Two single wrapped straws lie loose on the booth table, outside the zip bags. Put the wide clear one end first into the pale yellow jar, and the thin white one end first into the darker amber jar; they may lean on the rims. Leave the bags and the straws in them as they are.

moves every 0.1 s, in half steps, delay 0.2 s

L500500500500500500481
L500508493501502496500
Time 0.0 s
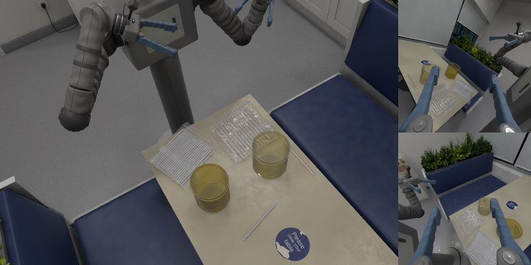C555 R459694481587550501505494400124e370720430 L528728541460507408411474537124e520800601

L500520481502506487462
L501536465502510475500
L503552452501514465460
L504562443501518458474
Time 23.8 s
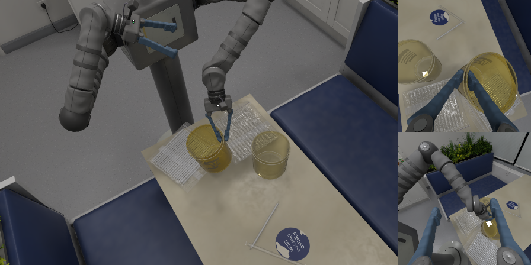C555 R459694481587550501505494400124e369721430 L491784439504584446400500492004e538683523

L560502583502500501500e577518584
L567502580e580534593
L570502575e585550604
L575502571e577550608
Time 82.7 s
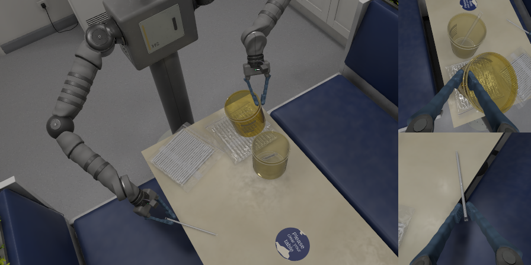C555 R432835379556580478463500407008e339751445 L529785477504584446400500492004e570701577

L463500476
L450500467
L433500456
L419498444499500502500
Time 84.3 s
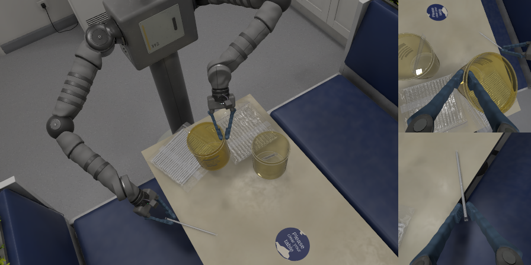C555 R432835379556580478463500407008e339751445 L489785437497584446401492492004e549699527

L492508389498500511500
L503516390497500512500
L516530396498500511500e463554461
L523542403496500509500e464562464
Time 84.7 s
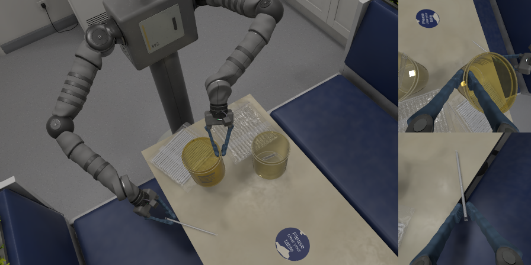C555 R432835379556580478463500407008e339751445 L486786417492583445401485492004e539706516

L525554426e468562472
L522560448e477558480
L516556472
L510548485497500501500
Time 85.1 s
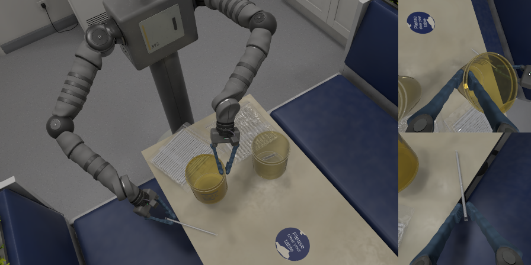C555 R432835379556580478463500407008e339751445 L489794404489583445402481492004e534716511

L506532494
hold
hold
hold
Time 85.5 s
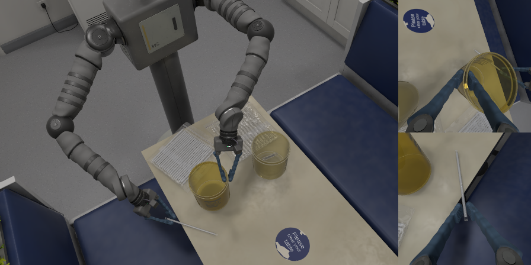C555 R432835379556580478463500407008e339751445 L490800402489582444402481492004e532721510

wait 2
L500502500
L500506500
L500508500
L500510500
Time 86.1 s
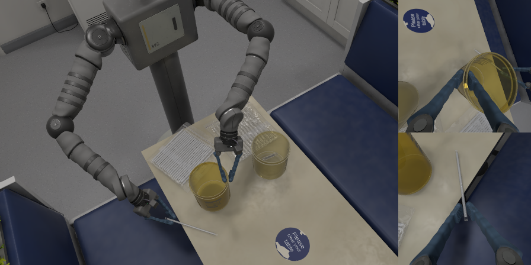C555 R432835379556580478463500407008e339751445 L490800402489582444402481492004e532721510

L500508500
L500508500
L500506500
L500508500
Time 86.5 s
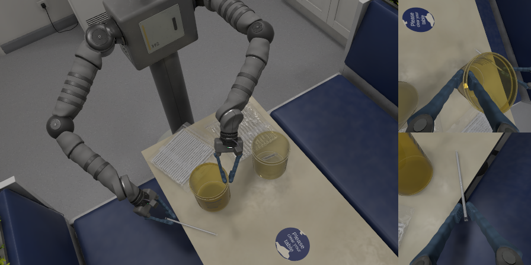C555 R432835379556580478463500407008e339751445 L490802402489582444402481492004e532722510

L500508500
L499508502
L499506502
L500508500
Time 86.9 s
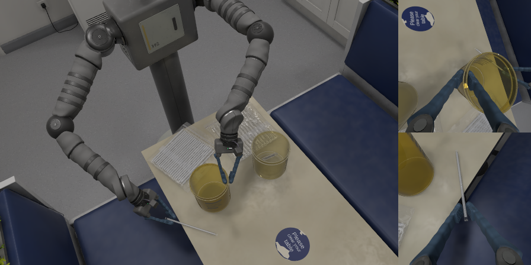C555 R432835379556580478463500407008e339751445 L490803402489582444402481492004e532723510

L500508500
L500508500
L500500500500500500530
hold
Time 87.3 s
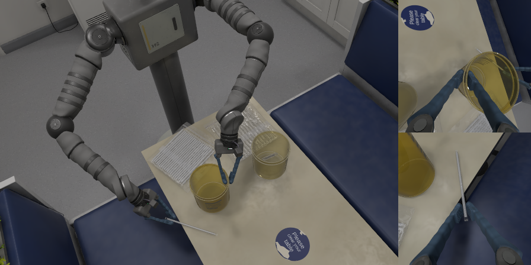C555 R432835379556580478463500407008e339751445 L490804402488582444402481492004e532724510

hold
hold
hold
hold
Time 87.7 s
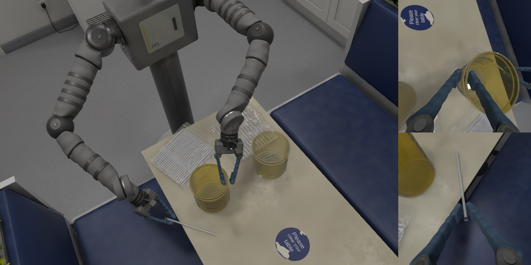C555 R432835379556580478463500407008e339751445 L490804402488582444402481492036e532724510

L500478500
L500456500
L502426504
L505406511
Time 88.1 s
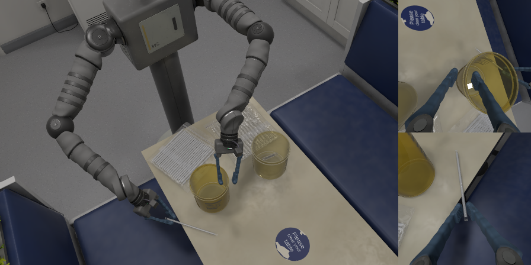C555 R432835379556580478463500407008e339751445 L490801402488582444402481492036e533722510

L512388525e531424525
L524382544500498500516
L537390567500490500500
L548406587502482501540
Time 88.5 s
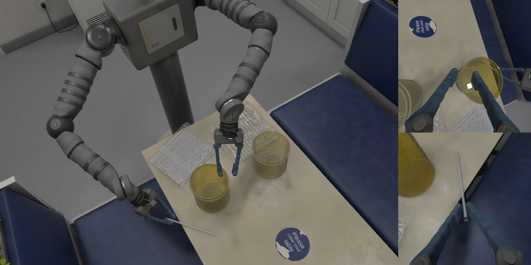C555 R432835379556580478463500407008e339751445 L492785405489582443402481492036e537711514

L559426603502476501540
L565442612502474501540e562428591
L570456620502474501540
L570464623503476499540
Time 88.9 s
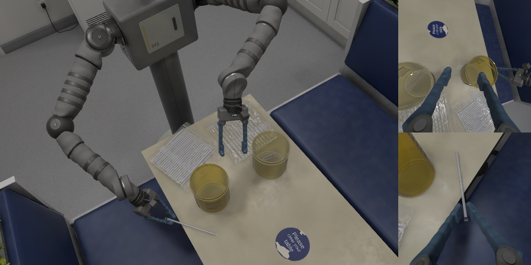C555 R432835379556580478463500407008e339751445 L501771420495581442404481481076e548698526

L572472624503478499540
L573476625503480499540
L574482628502480501522
L572486627502482501500
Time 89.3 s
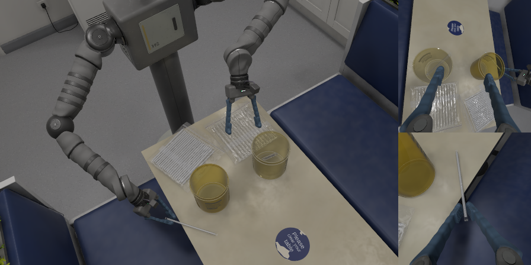C555 R432835379556580478463500407008e339751445 L511766437502581442407481470114e555692539

L572490627502482501500e542494628
L572494627503482499500
L574494628503482499500
L572498624503484499500
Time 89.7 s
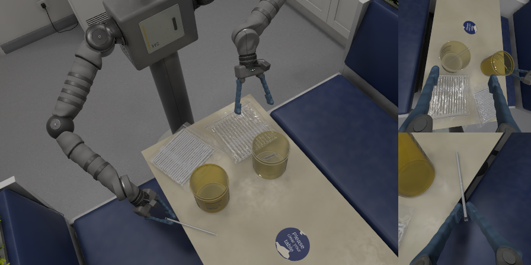C555 R432835379556580478463500407008e339751445 L524763460508581442411480460124e565690565

L563502611502488501500
L552504592502490501500
L534504561
hold
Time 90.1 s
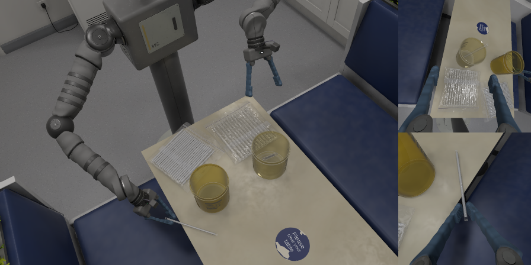C555 R432835379556580478463500407008e339751445 L535762479512581443414480453124e569695587

hold
hold
hold
hold
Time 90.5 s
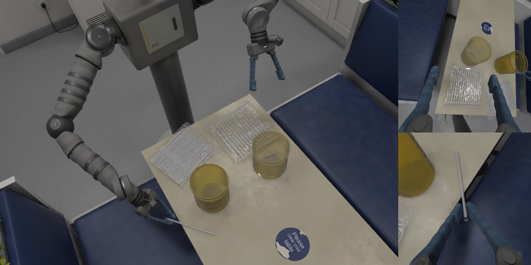C555 R432835379556580478463500407008e339751445 L537763483513582444415480452124e570697591

R499490497
R498478496499498502500
R498456492494496506500
R497438491492492509500
R497434491491492511500
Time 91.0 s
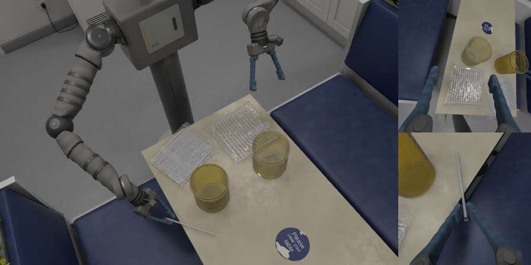C555 R432833378555580478464500407008e339751445 L537763483513582444415481452124e570697591

R498442492491492511500
R499462494493494507500
hold
R499492497
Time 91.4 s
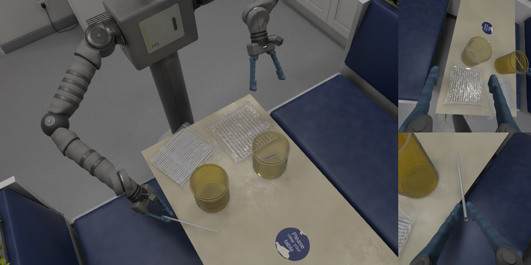C555 R432823377552582476468492405008e337745444 L537763483513582444415481452124e570697591

hold
hold
hold
R501478498497496505500
R501454496491492511500
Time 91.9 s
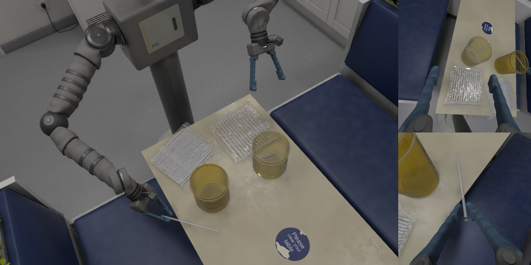C555 R431822377551582476469491405008e337744444 L537763483513582444415481452124e570697591

R502418494485486519500
R503392492479482525500
R505372492476480530500
R508366496476478532500
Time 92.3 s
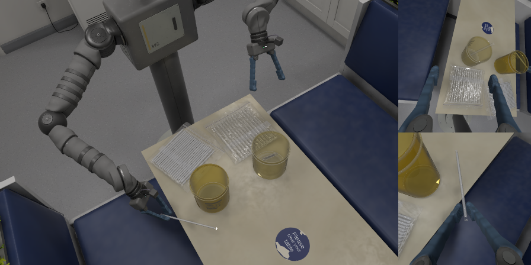C555 R432813376547584474475484405008e336739443 L537763483513582444415481452124e570697591

R511366498477478535500
R515368503479478536500
R518372509479478539500
R520376513481478540500
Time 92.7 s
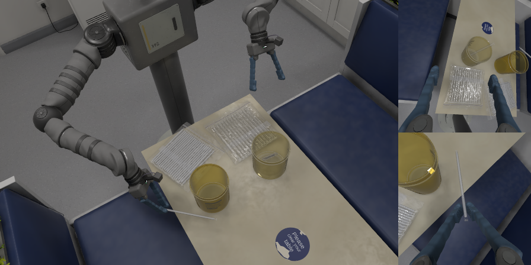C555 R433792375535587467491468406008e339729439 L537763483513582444415481452124e570697591

R523384520484478539500
R523392523485476541500
R525404528487476542500
R526414534490476541500
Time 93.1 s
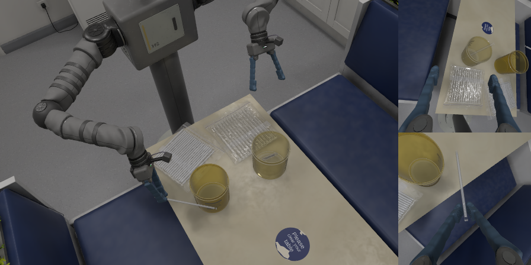C555 R436772377521590461511458410008e347717435 L537763483513582444415481451124e570697591

R525430538493476543500
R523442541496476543500
R521460548499476542500
R519474548501476539500
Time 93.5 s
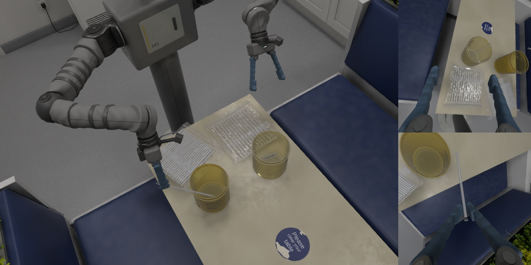C555 R440760382508590458530457415008e355708433 L537763483513582444415481451124e570697591

R512492544503478535500
R507502536505480529500
R503506524504486519500
hold
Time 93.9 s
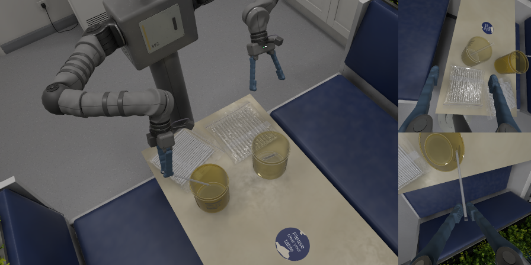C555 R443755390492590457552467421008e367697433 L537763483513582444415481452124e570697591

hold
hold
hold
R511524498497494508500
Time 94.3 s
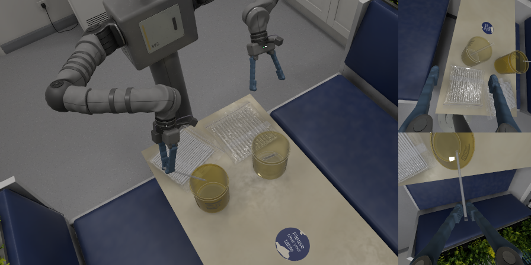C555 R444755393488590458558472423008e369696433 L537763483513582444415481452124e570697591

R522552495495488516500
R537582495491480525500
R545598496487476530500
R552608498485472533500
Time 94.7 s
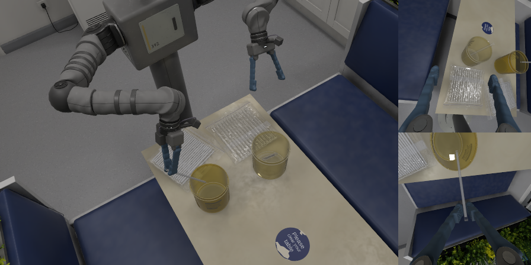C555 R447762392484588455564475427008e374698432 L537763483513582444415481452124e570697591

R552612501485472533500
R544602503487478527500e590534504
R529588503491486518500e568524506
R516566501495492508500
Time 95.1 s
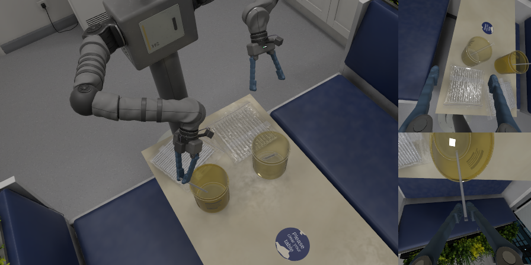C555 R455779392476580446578483439008e390704432 L537763483513582444415481451124e569697591

R507546500
hold
R502512501
hold
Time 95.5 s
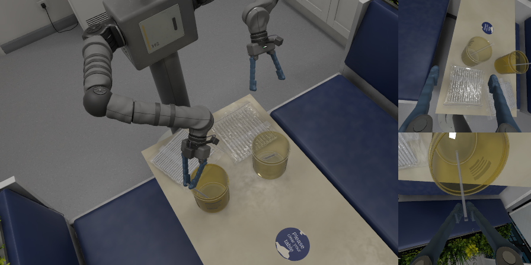C555 R457788392474578443580484442008e396706433 L537763483513582444415481452124e570697591

hold
hold
R500500500500500500526
hold
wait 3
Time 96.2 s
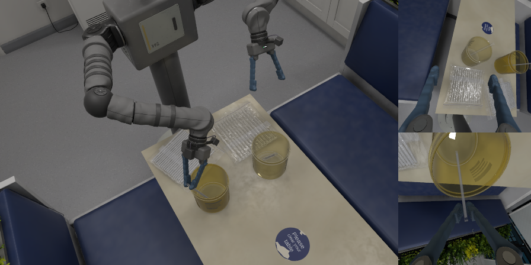C555 R457789392475578443580484442008e396707433 L537763483513582444415481452124e570697591

hold
R499494504
R502480511
R506458520500500500503
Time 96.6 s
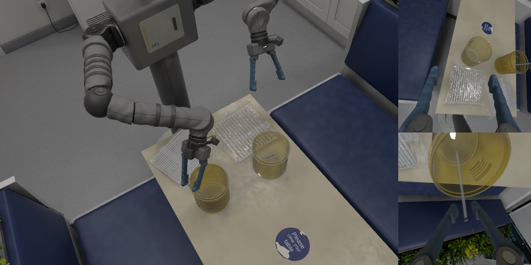C555 R457789392474578443580484442034e396707433 L537763483513582444415481452124e570697591

R506432530
R500408536500500500540
R486390536502500501540
R472390527502500501540
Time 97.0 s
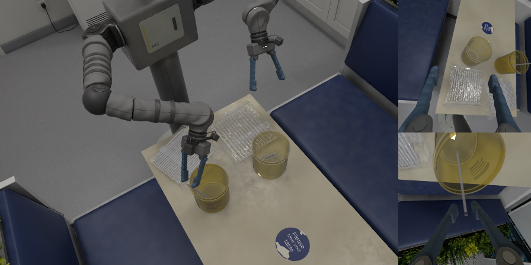C555 R457783395475578443580484443034e396703433 L537763483513582444415481452124e570697591

R460404514502500501540
R462430504500502500540
R474460500500502500532
hold
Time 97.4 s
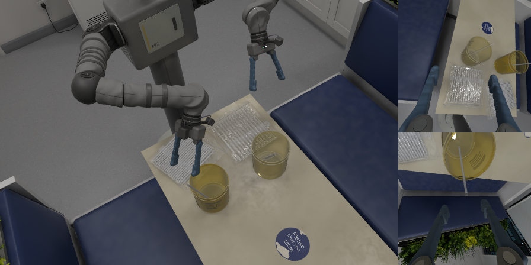C555 R453764400475578443581484443105e388689436 L537763483513582444415480452124e570697591

hold
hold
hold
R500500500
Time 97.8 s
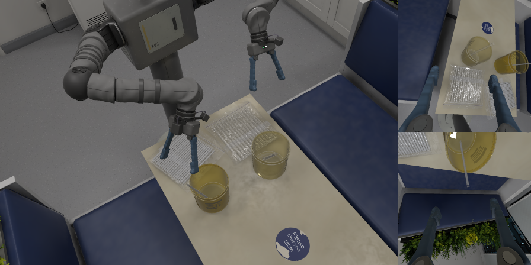C555 R451761400475578443580484442124e387687436 L537763483513582444415480452124e570697591

hold
hold
hold
hold
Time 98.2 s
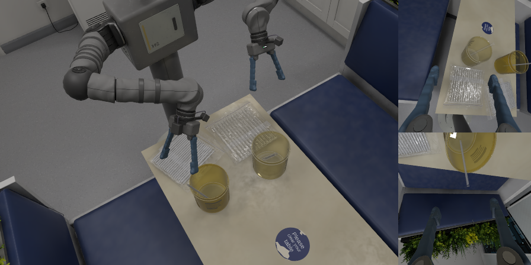C555 R451761400475578443580484442124e387687436 L537763483513582444415481452124e570697591

hold
hold
hold
hold
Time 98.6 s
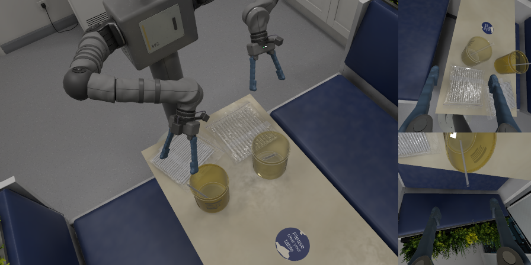C555 R451761400475578443580484442124e387687436 L537763483513582444415481452124e570697591

done
